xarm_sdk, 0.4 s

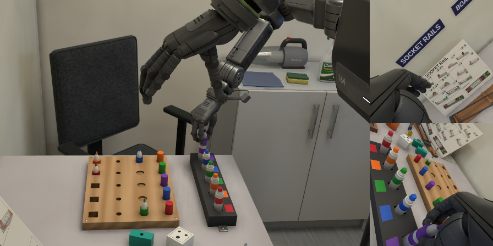R 364 -331 99, -1 -1 -100, 81 59 -1, 15, tips 12 25 104, 20 53 105, 5 53 105, -9 36 48, -18 35 43. L 529 265 486, 0 0 -100, -100 0 0, 81, tips 13 10 103, 18 -89 104, 3 -90 105, -11 -90 102, -24 -88 86. Base. Camera 621 836 720, -15 -89 -43, -99 13 7
right.set_servo_cartesian([364.1, -331.0, 98.7, -179.3, 0.0, 126.3])
right.set_gripper_position(163)
right.move_thumb(12.4, 24.9, 104.3)
right.move_index(20.4, 52.6, 105.5)
right.move_middle(5.5, 53.2, 104.9)
right.move_ring(-8.8, 35.9, 47.8)
right.move_little(-18.0, 34.9, 43.5)
left.set_servo_cartesian([529.2, 265.0, 486.1, 179.8, 0.0, -90.0])
left.set_gripper_position(850)
left.move_thumb(12.6, 10.3, 103.3)
left.move_index(17.8, -89.0, 104.3)
left.move_middle(3.4, -89.5, 105.2)
left.move_ring(-10.6, -90.1, 102.1)
left.move_little(-23.7, -87.9, 85.7)
base.move(0.0, 0.0, 0.0)

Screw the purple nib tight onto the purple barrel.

right.set_servo_cartesian([365.4, -329.9, 99.0, -179.9, 0.0, 91.3])
right.set_gripper_position(5)
right.move_thumb(14.2, 34.7, 102.2)
right.move_index(19.2, 48.1, 104.4)
right.move_middle(4.9, 49.5, 103.7)
right.move_ring(-8.9, 35.4, 48.7)
right.move_little(-17.6, 35.0, 43.8)
left.set_servo_cartesian([528.8, 265.2, 486.3, 179.9, -0.1, -90.0])
base.move(0.0, 0.1, 0.0)
